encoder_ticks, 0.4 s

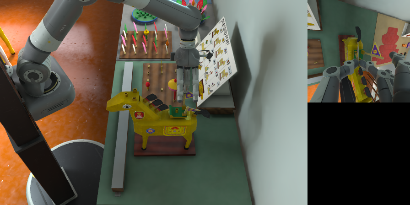R joints 23 34 -2 88 -47 77 90, 540 -348 359, -24 -34 -91, -51 -75 42, 0, tips 0 -12 175, 30 95 176, 0 9 177, -30 95 176. Torso joints 825. Base. Camera -23 -949 1266, 35 52 -78, 82 -57 -1
2311,2432,2020,3048,1511,2925,3070,0,0,-12,175,30,95,176,0,9,177,-30,95,176,825,0,0,2048

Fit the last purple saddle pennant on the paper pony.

2311,2432,2020,3048,1511,2925,3070,10,0,-18,175,30,99,174,0,17,178,-30,99,174,825,0,0,2048
